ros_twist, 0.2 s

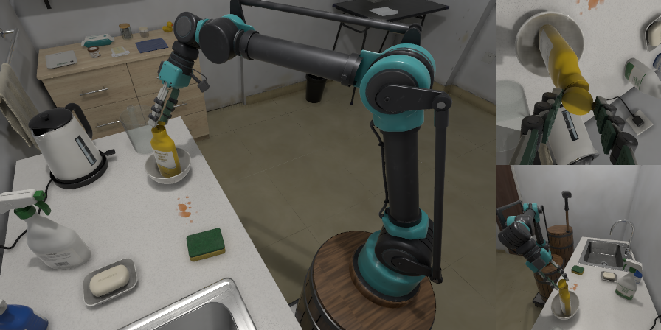R 762 434 232, -7 55 -83, -63 63 46, 43. Camera 46 501 697, 64 -31 -70, -45 -89 -1

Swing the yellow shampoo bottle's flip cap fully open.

twist: {linear: {x: 0.017, y: -0.012, z: 0.004}, angular: {x: 0.51, y: 0.51, z: 0.00}}
gripper: {position: 0.031}
